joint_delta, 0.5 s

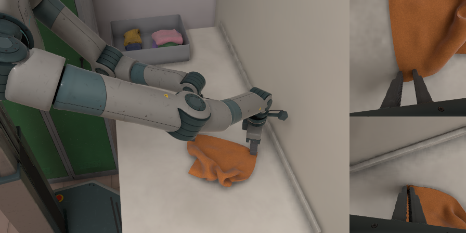R joints 62 14 -87 40 70 -64 -115, 757 -211 17, 8 -5 -100, -57 -82 -1, 5. L joints 31 -6 -45 71 17 -96 10, 567 -68 16, 2 -2 -100, -57 -82 1, 24. Torso joints 936. Base. Camera 257 -855 1029, 20 65 -73, 95 -30 -1

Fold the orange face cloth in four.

R499498499495500501497502 L497496497498496502504491 B500500500
